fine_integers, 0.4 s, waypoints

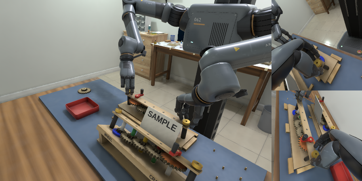R 501 -157 912, 0 0 -100, 66 75 0, 33, tips 16 22 123, 26 72 124, 6 71 124, -13 40 67. L 501 158 913, 0 -1 -100, 46 89 -1, 33, tips 17 -22 124, 26 -71 124, 6 -71 124, -13 -40 66. Camera 959 362 1260, -62 -64 -45, -73 68 3
50129,-15682,91238,11016,29385,2,3287,1646,2211,12336,2579,7169,12431,560,7127,12439,-1313,4046,6651,50148,15850,91261,7444,30490,-94,3285,1687,-2164,12379,2571,-7082,12426,560,-7117,12439,-1313,-4042,6638

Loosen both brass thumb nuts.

50402,-15695,91038,19721,24340,-24,3366,1655,2191,12338,2625,7200,12430,560,7082,12433,-1327,4033,6599,50277,15766,91152,16699,26615,70,3360,1690,-2126,12347,2566,-7001,12434,560,-7069,12435,-1338,-4087,6556
